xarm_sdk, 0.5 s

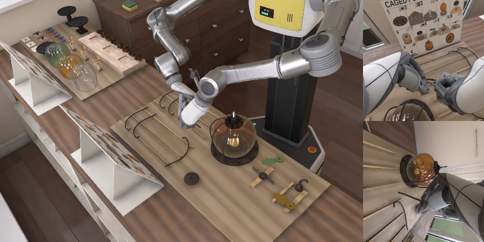R 636 -101 925, 57 21 -80, -37 93 -2, 0, tips 19 44 123, 19 58 124, 7 48 68, -12 47 61. L 661 -61 957, -39 -32 -86, -92 21 34, 0, tips 18 -41 122, 20 -60 123, 7 -47 75, -11 -39 67. Base. Camera 1386 620 1903, -51 -51 -69, -63 77 -10
right.set_servo_cartesian([635.6, -100.9, 925.3, -178.7, 37.1, -157.7])
right.set_gripper_position(0)
right.move_thumb(18.6, 44.5, 122.6)
right.move_index(19.2, 58.3, 124.3)
right.move_middle(6.7, 48.2, 67.6)
right.move_ring(-11.6, 46.9, 60.6)
left.set_servo_cartesian([660.5, -60.7, 957.4, 158.7, -22.0, -94.3])
left.set_gripper_position(0)
left.move_thumb(18.2, -41.1, 121.7)
left.move_index(19.8, -60.2, 123.0)
left.move_middle(6.9, -47.0, 75.4)
left.move_ring(-11.0, -38.5, 67.2)
base.move(0.0, 0.0, 0.0)

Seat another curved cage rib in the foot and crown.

right.set_servo_cartesian([635.5, -101.1, 925.4, -178.8, 37.1, -157.9])
right.move_thumb(21.6, 49.5, 120.6)
right.move_index(20.3, 53.1, 122.1)
right.move_middle(6.6, 48.3, 67.6)
right.move_ring(-11.6, 47.0, 60.6)
left.set_servo_cartesian([660.4, -60.6, 957.3, 158.7, -22.0, -94.3])
left.set_gripper_position(45)
left.move_thumb(17.3, -35.3, 121.7)
left.move_index(19.0, -66.3, 124.0)
left.move_middle(7.0, -46.9, 79.4)
left.move_ring(-11.0, -42.6, 71.2)
base.move(-0.2, -0.2, 0.0)
